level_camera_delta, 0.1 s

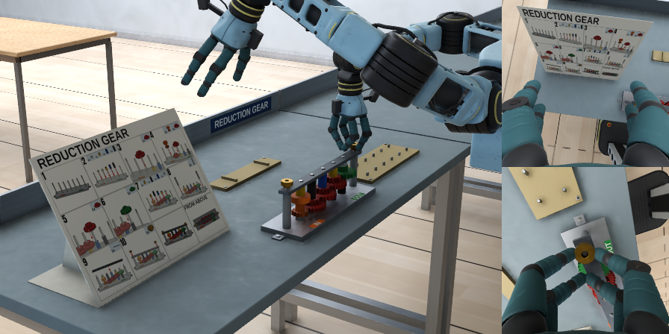R 240 607 1861, 1 100 0, 58 0 -81, 18, tips 19 -17 130, 19 17 130, -19 6 127, -19 -5 126. L -70 331 1427, -42 88 22, 45 0 89, 112, tips 19 66 131, 19 -66 131, -19 -66 131, -19 66 131. Base. Camera 733, 0 34 94, 100 0 0

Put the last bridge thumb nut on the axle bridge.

R500499501500500500486t500501500i500501500m500501500r500501500 L510512512499480498481t500488500i500512500m500512500r500488500 B500500500
